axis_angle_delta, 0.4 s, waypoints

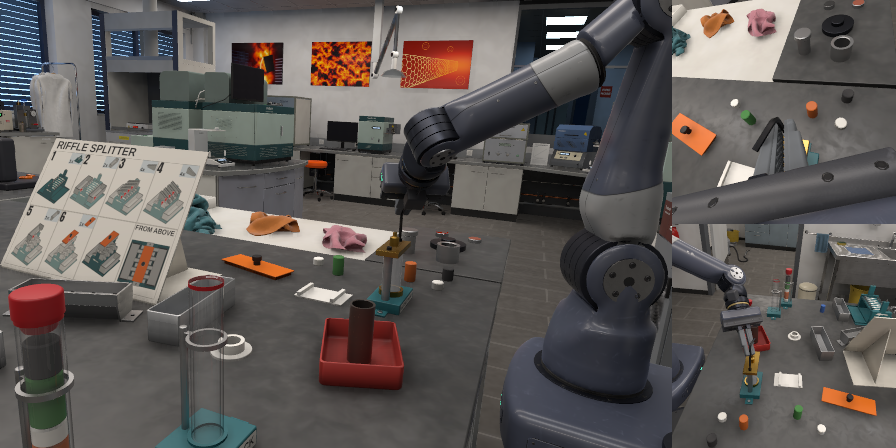R 407 -57 183, 39 -68 -62, -87 -50 0, 5. Base. Camera 126 781 341, 44 -87 -22, -89 -46 5

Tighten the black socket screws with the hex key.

position: -0.1 0.0 -0.4; rotation: 0.03 0.01 1.00 12.1; gripper: 0.0
base: 0.0 0.0 0.0
